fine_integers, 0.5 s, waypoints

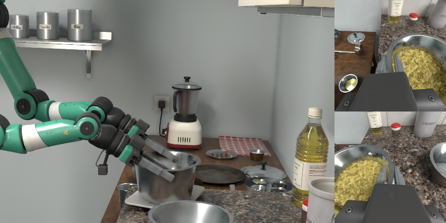R 583 -131 259, 86 8 -50, 1 -99 -14, 17. L 583 41 260, 86 -8 -50, -1 -99 14, 17. Base. Camera 602 -1451 683, -2 98 -19, 100 3 4
58290,-13129,25933,-26160,894,-14894,1742,58254,4068,26025,26177,976,14946,1742,0,0,0

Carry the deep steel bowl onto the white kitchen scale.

58280,-13118,25626,-26297,864,-15118,4642,58245,4067,25819,26287,873,15140,4642,4,-55,-1
